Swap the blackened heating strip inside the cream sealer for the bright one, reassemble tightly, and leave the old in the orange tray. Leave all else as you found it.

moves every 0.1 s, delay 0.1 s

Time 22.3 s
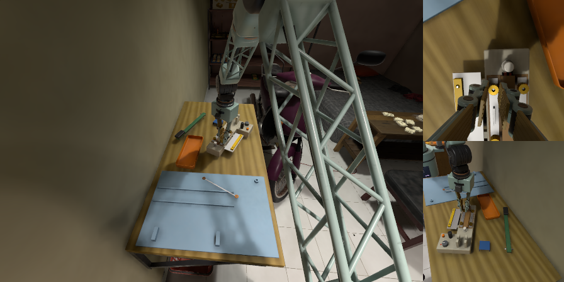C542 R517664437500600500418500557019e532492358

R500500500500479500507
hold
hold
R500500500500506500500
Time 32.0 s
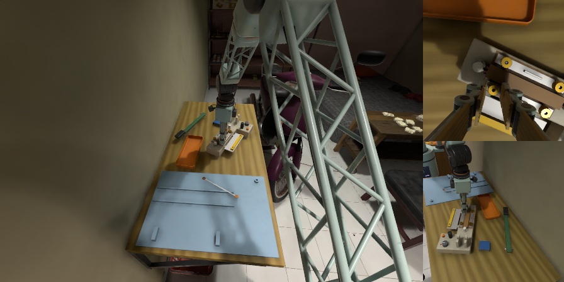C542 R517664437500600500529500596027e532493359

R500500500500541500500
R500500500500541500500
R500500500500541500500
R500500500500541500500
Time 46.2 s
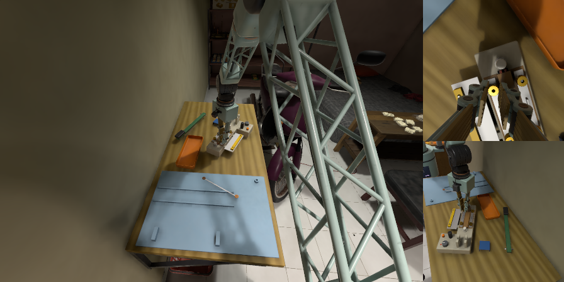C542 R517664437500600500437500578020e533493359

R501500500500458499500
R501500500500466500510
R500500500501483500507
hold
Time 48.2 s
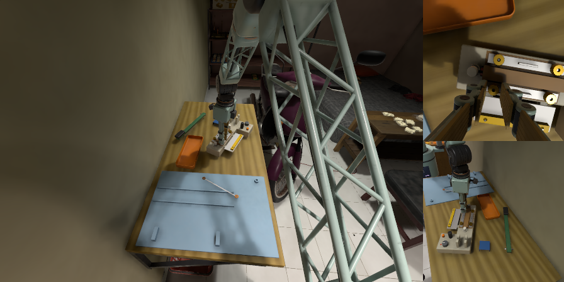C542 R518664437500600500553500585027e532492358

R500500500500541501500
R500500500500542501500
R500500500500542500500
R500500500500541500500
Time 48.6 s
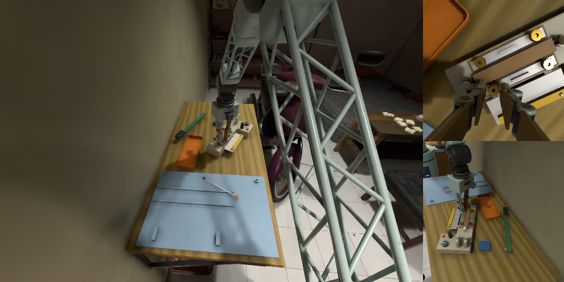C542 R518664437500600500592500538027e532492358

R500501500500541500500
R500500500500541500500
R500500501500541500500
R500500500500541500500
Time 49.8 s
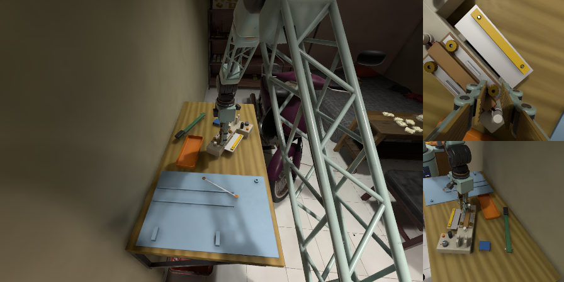C542 R518664437500600500510500401027e532493359

R500500500500541500500
R500500500500541500500
R500500500500541500500
R500500500500541500473
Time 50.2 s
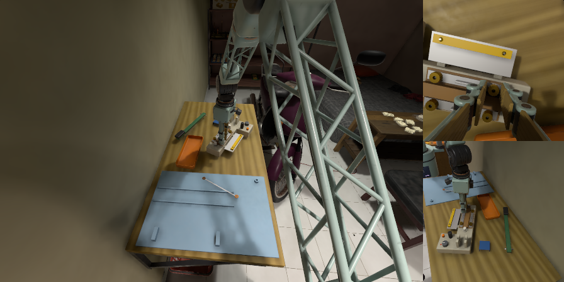C542 R518664437500600500451500413027e532493359

R500500500500531500500
R500500500500514500500
hold
hold
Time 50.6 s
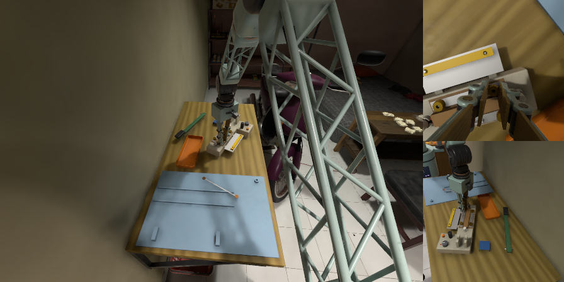C542 R518664437500600500418500442020e532493359

hold
R500500500500500500500
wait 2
R500500500500483500500
R500500500500465500500
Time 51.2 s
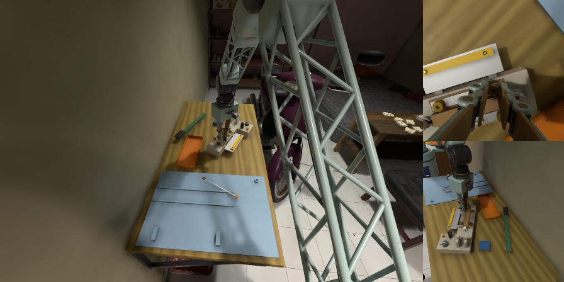C542 R517664437500600500419500442019e532493359

R500500500500459500500
R500500500500459500500
R500500500500459500500
R500500500500459500500
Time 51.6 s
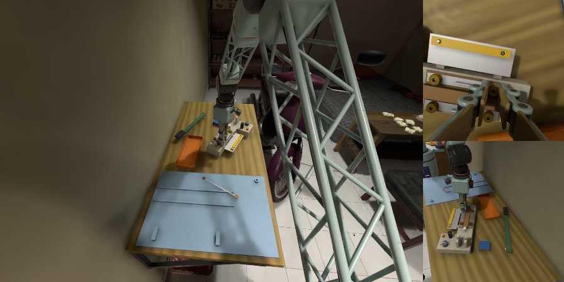C542 R518664437500600500462500408019e532493359

R500500500500459500500
R500500500500458500500
R500500500500458500500
R500500500500459500500
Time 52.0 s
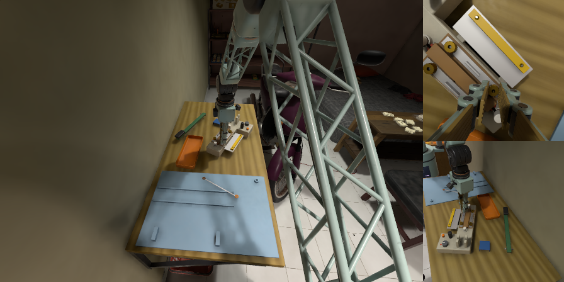C542 R518664437500600500523500403019e532493359

R500500500500459500500
R500500500500459500500
R500500500500458500500
R500500500500459500500
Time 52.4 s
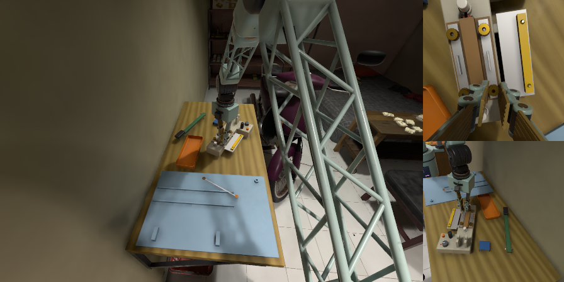C542 R518664437500600500575500434019e532493359

R500500500500459500500
R500500500500459500500
R500500500500459500500
R500500499500458500500
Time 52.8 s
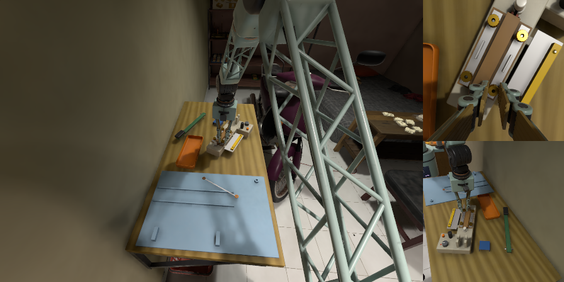C542 R517664437500600500599500489019e532493359

R500500499500458500500
R500500500500459500500
R500500500500459500500
R500500500500458500500
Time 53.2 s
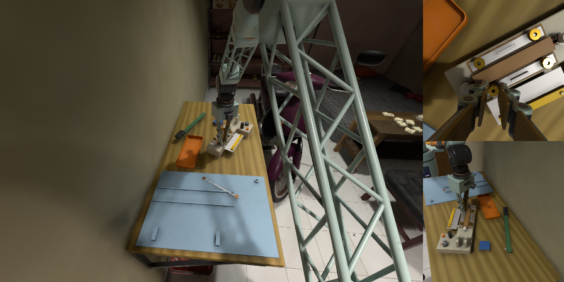C542 R517664437500600500587500549019e532493359

R500500500500459500500
R501500500500459500500
R501500500500459500500
R501500500500459500500
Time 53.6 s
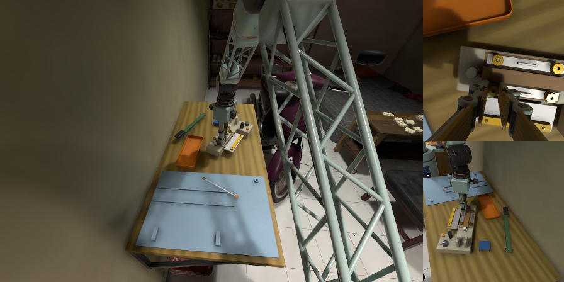C542 R517664437500600500542500591019e532493359

R500500500500458500500
R500500500500458500500
R500500500500459500500
R500500500500459500500
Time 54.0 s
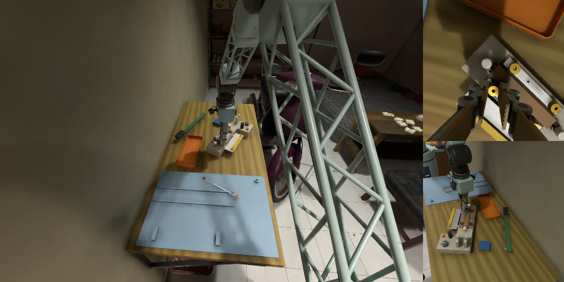C542 R517664437500600500481500598019e532493359

R500499500500459500500
R501499500500459500500
R500500500501459500500
R500500500501458500500
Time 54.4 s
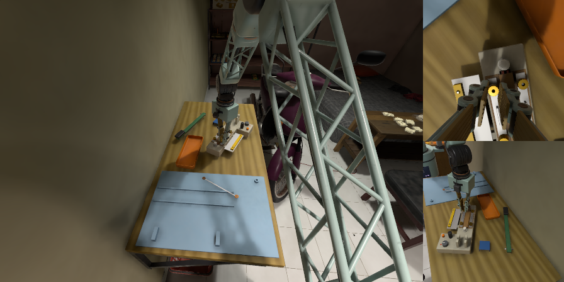C542 R517664437500600500428500569019e532493359

R500499500500464500500
R500498500500479500500
R500497500
R500496500
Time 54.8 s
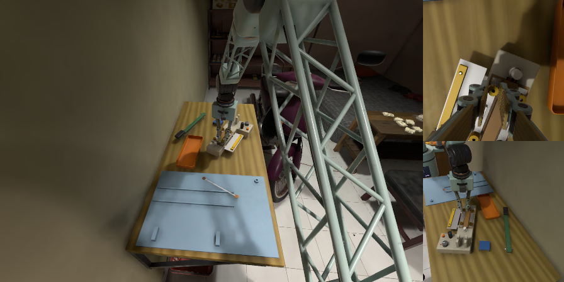C542 R517664437500600500404500527019e532492358

R500497500
R500499500
hold
hold
R500497500500501500500
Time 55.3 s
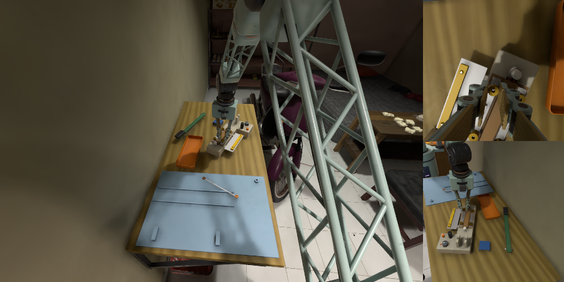C542 R517663437500600500404500526019e532492358

R500494500500504500500
R499489497500515500500
R498488494499527500500
R496488488499534500500
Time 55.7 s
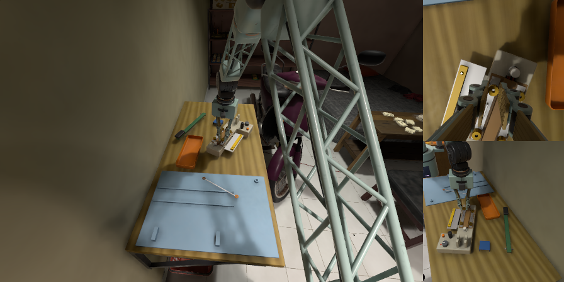C542 R517660437500600500407500536019e533490356

R494491483500537500500
R491494477500538500500
R490499474499538500500
R490503474499539500500
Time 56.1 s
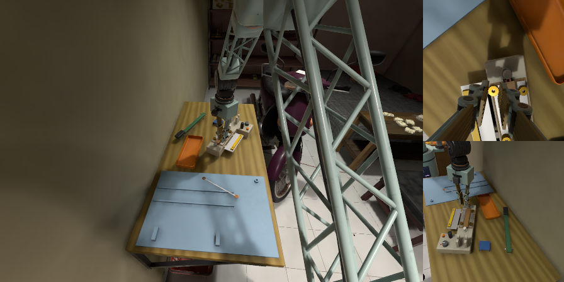C542 R515656430500600501439499579019e531485351

R491505474498540500500
R491507475499539500500
R492508477499538500500
R492510478499538501500
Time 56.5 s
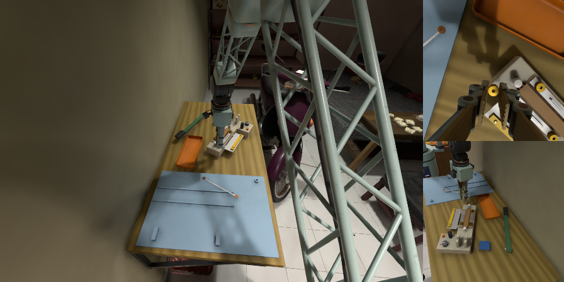C542 R511658419500600501492499600019e528481346

R493513478499539501500
R492516478499540501500
R492518480499540500500
R493520482499539500500
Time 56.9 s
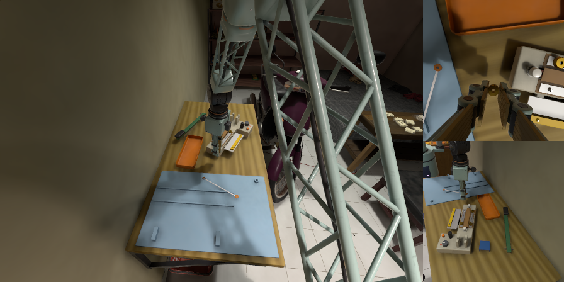C542 R508664409500600501548500587019e525481345

R495523485499538500500
R497523488500537500500
R498521493500536500500
R499517497500531501500
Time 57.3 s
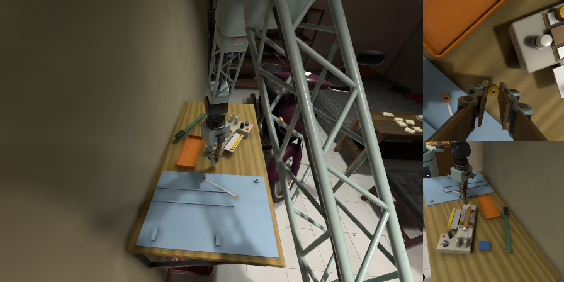C542 R505673403501600500588500547019e521485348

R499514499500519501500
R500512500500508500500
R500507500500502500500
R500503500500501500511
